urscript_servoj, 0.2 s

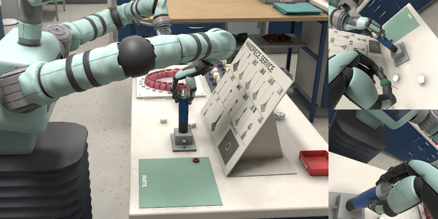R joints 115 45 -98 70 -64 110 42, 496 -82 142, 0 0 -100, -82 58 0, 24, tips 13 21 105, 20 58 105, 5 58 105. L joints 84 71 -46 113 131 -84 18, 455 129 185, 0 0 -100, -34 94 0, 4, tips 15 -27 90, 16 -48 92, 5 -38 54. Torso joints 210. Base. Camera 366 -1280 642, 6 91 -40, 100 -6 0
servoj([2.0140, 0.7856, -1.7121, 1.2253, -1.1133, 1.9167, 0.7283]) # right
rq_move(178) # right
set_thumb([0.013, 0.021, 0.105]) # right
set_index([0.020, 0.058, 0.105]) # right
set_middle([0.005, 0.058, 0.105]) # right
servoj([1.4726, 1.2414, -0.8049, 1.9802, 2.2899, -1.4585, 0.3136]) # left
rq_move(244) # left
set_thumb([0.015, -0.027, 0.090]) # left
set_index([0.016, -0.048, 0.092]) # left
set_middle([0.005, -0.038, 0.054]) # left
set_torso([0.210])
set_base([0.000, 0.000, 0.0000])

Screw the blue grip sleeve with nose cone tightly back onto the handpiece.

servoj([2.0746, 0.6301, -1.8220, 1.0677, -1.3248, 2.2765, 0.1035]) # right
rq_move(169) # right
set_thumb([0.013, 0.019, 0.105]) # right
set_index([0.020, 0.060, 0.105]) # right
set_middle([0.005, 0.060, 0.105]) # right
rq_move(255) # left
set_thumb([0.015, -0.030, 0.089]) # left
set_index([0.016, -0.044, 0.089]) # left
set_middle([0.005, -0.037, 0.054]) # left
